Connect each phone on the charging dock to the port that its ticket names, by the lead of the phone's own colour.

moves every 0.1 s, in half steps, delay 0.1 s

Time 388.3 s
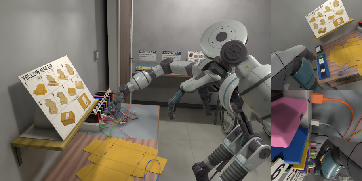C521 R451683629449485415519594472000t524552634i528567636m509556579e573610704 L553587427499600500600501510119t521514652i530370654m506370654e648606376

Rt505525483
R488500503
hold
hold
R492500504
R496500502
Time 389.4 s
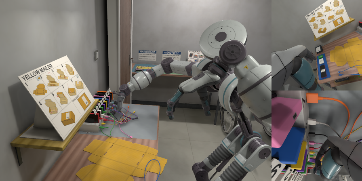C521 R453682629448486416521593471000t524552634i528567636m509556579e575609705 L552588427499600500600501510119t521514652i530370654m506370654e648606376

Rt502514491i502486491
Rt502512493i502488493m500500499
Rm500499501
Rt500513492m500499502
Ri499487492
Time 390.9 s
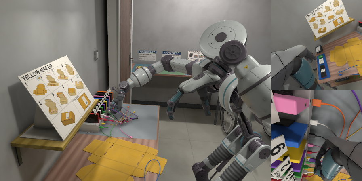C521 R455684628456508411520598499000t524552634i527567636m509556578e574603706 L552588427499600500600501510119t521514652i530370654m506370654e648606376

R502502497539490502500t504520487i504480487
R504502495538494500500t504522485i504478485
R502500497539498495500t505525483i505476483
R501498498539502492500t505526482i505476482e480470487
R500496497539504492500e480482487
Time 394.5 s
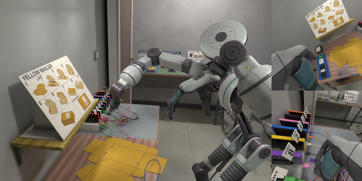C521 R456688630463593493538522590000t524552634i527567637m509556578e540585677 L552588427499600500600501510119t521514652i530370654m506370654e648606376

R507500501464500504500t503516490i503485490
R506500502464500504500t503518489i504483489
R508500503464498504500t504520487i504480487
R508498503462498506500t504523485i504478485
R508498503462500506500t505525483i505476483
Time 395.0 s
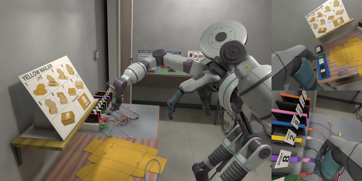C521 R458687629460584464536550578000t524552634i527567636m509556578e552589690 L552588427499600501600501510119t521514652i530370654m506370654e648606376

R508500503464500504500t505526482i505476482e550512539
R506500502464500504500
R506498502466500504500
R506500502473500502500
R504498501483500502500
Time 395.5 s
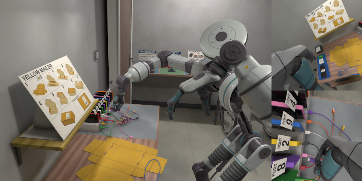C521 R460686628456568441534573559000t524552634i528567636m509556578e565593700 L552588427499600500600501510119t521514652i530370654m506370654e648606376

R502500501492500501500t505524484i505477484
R501502498t504520487i504480487m500501499
Rt503516490i503484490m500501497
Rt503513492i503487492m500501498
Rm500499500
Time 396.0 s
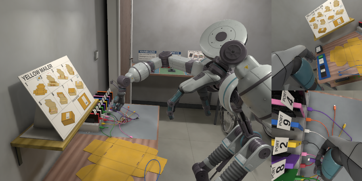C521 R460686628456564437534577555000t524552634i527567636m509557577e567595702 L552588427499600500600501510119t521514652i530370654m506370654e648606376

Rm500499502
R500500500502498501500
R498500499507498501500
R496498499514496501500t502513492
R493498499523494503500
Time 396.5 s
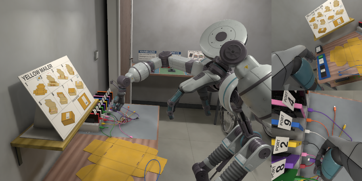C521 R460686628457566439533575558000t524552634i527567637m509556578e567594702 L552587427499600500600501510119t521514652i530370654m506370654e648606376

R490498503532492505500
R489498501535490504500t503515491i503486491m500500501
R487498500536490503500t503517490i503484490e461480472
R489500501536490503500t504519488i504481488e461480469
R490500500538492504500t504522486i504479486e459480465
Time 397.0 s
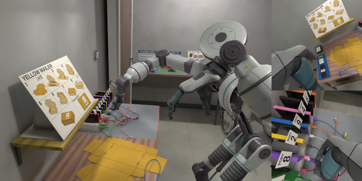C521 R457687630459580456525557579000t524552634i528567637m509556579e560591696 L552588427500600500600500510119t521514652i530370654m506370654e648606376

R488494499536494506500t504524484i504477484
R494504501537496501500t505526482i505476482
R496502499537498498500
R495498496537502498500
R497500498537502498500
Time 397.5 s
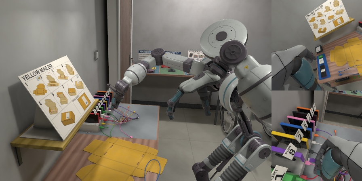C521 R455686631459589481520529594000t524552634i528567636m509556579e549587687 L552588427499600500600500510119t521514652i530370654m506370654e648606376

R498500499537504498500e451488446
R498500499537504498500
R500502497537504498500
R495496496528502499500
R498502499518502499500
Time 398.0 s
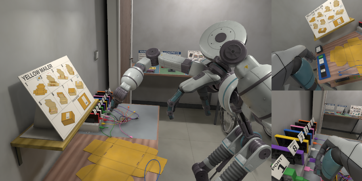C521 R455686632460591511522498597000t524552634i528567636m509556579e538585674 L552587427499600500600501510119t521514652i530370654m506370654e648606376

Rt505524484i505477484
R500502500503500500500t504520487i504480487m500501498
Rt503517490i503484490m500501497
R500500500t502513492i502487492
Rm500499500
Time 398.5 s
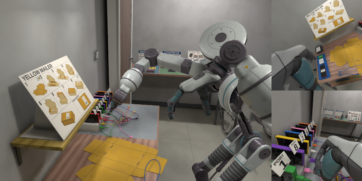C521 R455687632460590516523493597000t525552634i529567637m509557576e534585669 L552587427499600500600501510119t521514652i530370654m506370654e648606376

Rm500499502
Ri494490494
Rt499514491
Ri497489493
Rt504513493i501489493
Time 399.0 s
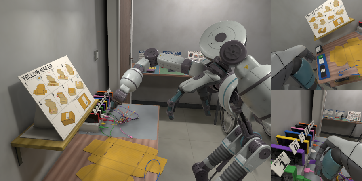C521 R455686632460590516523493597000t522552634i528566636m509556578e534585669 L552588427499600500600501510119t521514652i530370654m506370654e648606376

Rt504510495i502491495m500500501
Rt503507496i501494496m500499503
R500500500494504501500t503505497i500495497m500499505
R500500500490510503500m500499506
R498500499485518503500i501495497
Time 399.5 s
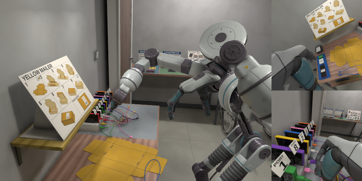C521 R455686632460590515525495597000t521551634i527567637m509555582e535585670 L552588427499600500600501510119t521514652i530370654m506370654e648606376

R498500499479524504500m500500503
R498500499478522503500m500500502
R498498499483516502500
R498498499490510503500m500500501
hold
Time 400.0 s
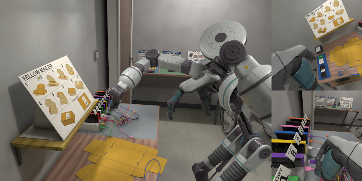C521 R454686631459591508541510591000t521551634i527567637m509554586e537587673 L552588427499600500600501510119t521514652i530370654m506370654e648606376

hold
R493500502501500498500
R488500503e493494489
R485500503501500498500
R485500503501500498500
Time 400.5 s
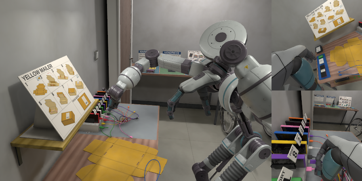C521 R453686632459591508542511590000t521551634i527567637m509554587e536587672 L552587427499600500600501510119t521514652i530370654m506370654e648606376

R488504503
R489500501
R493500499
R494500498t504506497
R492504497m500500501
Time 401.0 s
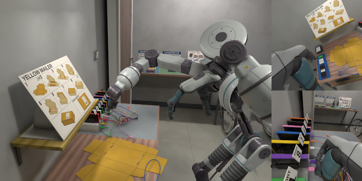C521 R451687632460591508542510590000t521551634i527567637m509554587e535587670 L553587427499600500600501510119t521514652i530370654m506370654e648606376

R492506497
R492504497
R494502495501498498500m500500501
R492500497501498493500
R491496498500500487500
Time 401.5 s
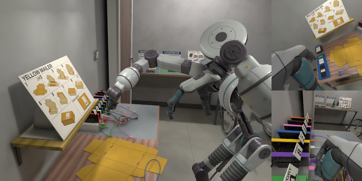C521 R450688631461592509541509591000t521551634i527568636m509554588e534588669 L553587427499600500600501510119t521514652i530370654m506370654e648606376

R491492498499500482500
R491490498500500480500t504507497i501493497
R490490500499498482500
R490492500499498482500t504506497i501494497
R489492501499500482500
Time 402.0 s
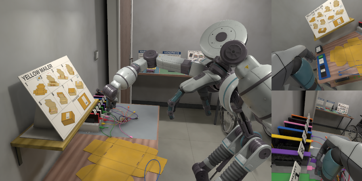C521 R451686631475597508542503590000t521552634i527568637m509554588e532588666 L553587427499600500600501510119t521514652i530370654m506370654e648606376

R490492500498500483500
R488490499498498486500
R487490500500498484500
R487492500501500486500
R487494500501500486500
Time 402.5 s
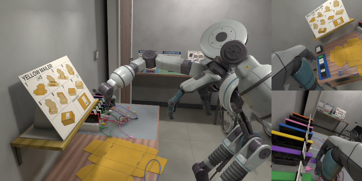C521 R451684631489599507542498591000t521552634i527569637m509554588e529587662 L553587427499600500600501510119t521514652i530370654m506370654e648606376

R487494500500498487500
R488496503499498489500
R489498504499500494500
hold
hold
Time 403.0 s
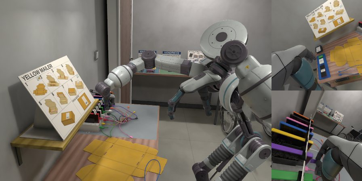C521 R450683631498600507542494591000t520552634i527569637m509554588e527588659 L553587427499600500600501510119t521514652i530370654m506370654e648606376

hold
R494502501
R500502500
R508504499
R517502498
R518500499e505488507
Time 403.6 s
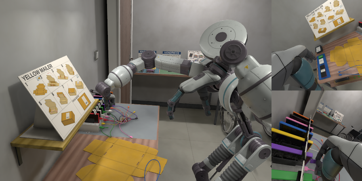C521 R451683631497600507542494591000t521552634i527568637m509554588e528588659 L552588427499600500600501510119t521514652i530370654m506370654e648606376

R514498498e505492507
Re502494501
hold
Rm500500499
hold
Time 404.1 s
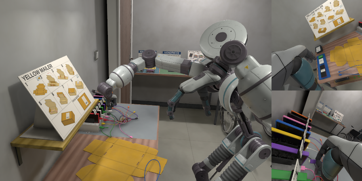C521 R454683630497600507542494591000t521552634i527568637m509554588e529586661 L553588427499600500600501510119t521514652i530370654m506370654e648606376

R502500501
hold
hold
hold
R500502500495500503500
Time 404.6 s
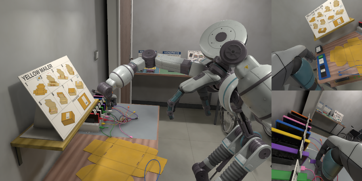C521 R454683631497600507542494591000t521552634i527568637m509554587e529586661 L552588427499600500600501510119t521514652i530370654m506370654e648606376

R502502501490500510500
R505504504481502518500
R506504505474502523500
R506506505473502525500
R505506504472502526500
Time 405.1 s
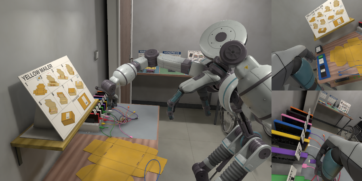C521 R454684630484599493542513590000t521552634i527568637m509554587e534586670 L552588427499600501600501510119t521514652i530370654m506370654e648606376

R504508501472504526500
R505506504472504526500
R505506504472502526500m500500501
R505506504470502525500
R505506504468500521500
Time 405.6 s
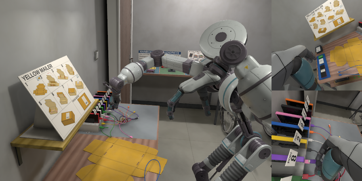C521 R454685630462588471538543582000t521552634i527568637m509554588e548590686 L552588427499600501600501510119t521514652i530370654m506370654e648606376

R503504502468498515500
R502504504466496511500
R500502503463496509500
R502502504462494506500
R499500504462494506500e545514530
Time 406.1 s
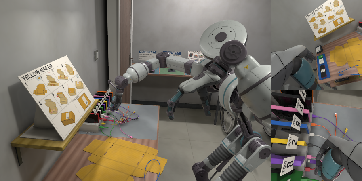C521 R455686629454573449531567567000t521552634i527568637m509554588e561595698 L552588427499600501600501510119t521514652i530370654m506370654e648606376

R499502504462494506500
R499502504462494506500
R502506504462494506500
R499502504462494506500
R499502504464494507500
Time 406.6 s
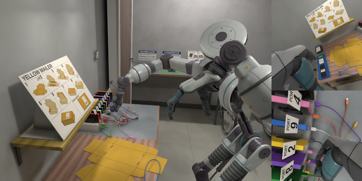C521 R455685629454547424524588540000t521552634i527568637m509554588e571600704 L552588427499600500600501510119t521514652i530370654m506370654e648606376

R498502503463494509500
R499504502461494508500
R498506503462494506500
R498506503464494507500
R498504503464494507500
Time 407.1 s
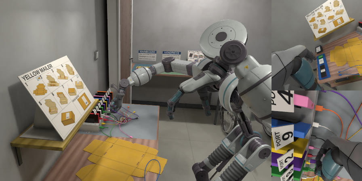C521 R454685629457518412518598511000t521552634i527568637m509554588e576607706 L552588427499600500600501510119t521514652i530370654m506370654e648606376

R498502503469496507500
R499502502479498504500e501516498
hold
R500500500
R497498500499500502500
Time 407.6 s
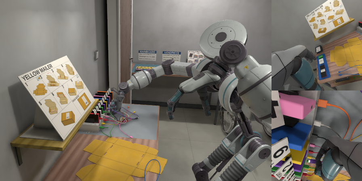C521 R454684629459499409514599493000t521552634i527568637m509554588e577613706 L552588427499600500600501510119t521514652i530370654m506370654e648606376

hold
R500502500
Rm500500499
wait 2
R497502500500500503500
R494504501499500504500
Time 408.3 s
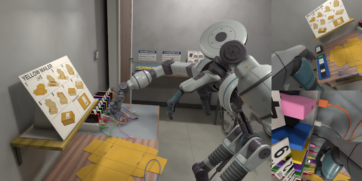C521 R454684629459499409514599492000t521552634i527568637m509554587e577613706 L552588427499600500600501510119t521514652i530370654m506370654e648606376

R491504498499500504500
R488504499498500506500
R488502499499500504500
R492502501
R492500501
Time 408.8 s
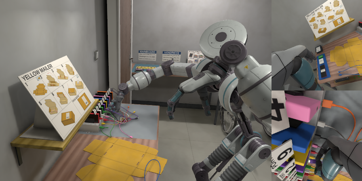C521 R452685629459496409510599491000t521552634i527568637m509554587e576615705 L552588427499600500600501510119t521514652i530370654m506370654e648606376

R493502502500502500500
R495502503499504502500
R496504505497506500500
R495506506497508500500
R495506506497508500500m500500501
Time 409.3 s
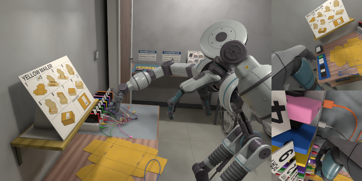C521 R451686629457495410509599491000t521552634i527568637m509554587e575616705 L553587427499600500600501510119t521514652i530370654m506370654e648606376

R495502506494508498500
R495500503492508494500i501493496
R493498502491508488500t504507497
R493496499491508485500i502492496m500500499
R493494499491508485500t505508496
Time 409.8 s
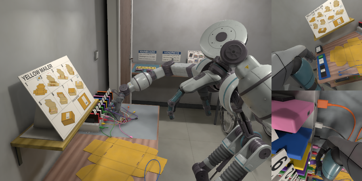C521 R451686630451493413512598485000t520552634i527568637m509554588e577616705 L553587427499600500600501510119t521514652i530370654m506370654e648606376

R492494501491506485500i502491495
R493492502492506484500t505506497i501493496
R490492503494504485500t505507496
R490492503494504485500i501492496
R490494503494504485500t505508496i501491495
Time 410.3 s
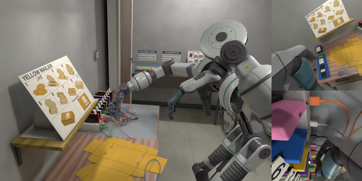C521 R450684629445494416523595478000t520552634i528567636m509554587e576615705 L553587427499600500600501510119t521514652i530370654m506370654e648606376

R490494503494504488500
R489494501496502492500t506509495i502490495m500500499
Rt506510495
hold
Ri502489494
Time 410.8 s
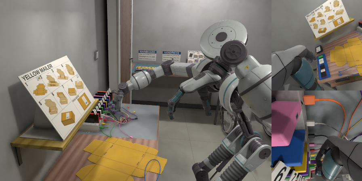C521 R450683629443496418531591474000t520552634i527568636m509554587e575614705 L553587427499600500600501510119t521514652i530370654m506370654e648606376

Rt506511494i502488493m500500499
hold
Rt507512493i503487492
hold
hold
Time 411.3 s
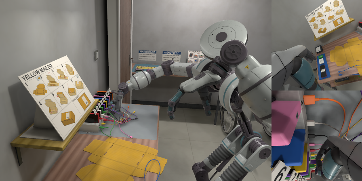C521 R450683629443496418532591474000t520553634i529568636m509554586e575614705 L553587427499600500600501510119t521514652i530370654m506370654e648606376

Rt505513492i500486491m500500499
hold
R487494507501502496500t505514492i499485491m500500499
R485490506500504490500t505513492m500500499
R488490503498506483500i499485491e488484496
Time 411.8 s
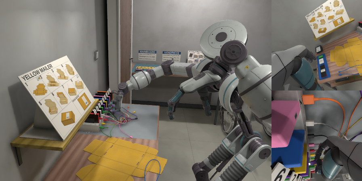C521 R450683629443498418534590474000t520556632i530567636m509554585e575614705 L553587427499600500600501510119t521514652i530370654m506370654e648606376

R488488499496508476500t507512493i501484491m500500499e487482495
R488486499495508474500t507513492i502483490e485484493
R486488499497508475500e483488492
R486492499496506479500t508514491i503482489m500501499e482490491
R487494500497504485500
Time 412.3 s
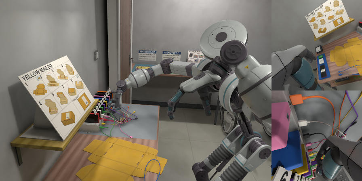C521 R449681628438508422550581468000t518557632i528567636m509554584e573611704 L553588427499600500600501510119t521514652i530370654m506370654e648606376

R488496503497502490500t509515491i504482489m500500499
Ri504481488m500500499
R488498503t509516490
Rt510516490i504480488m500500499
hold
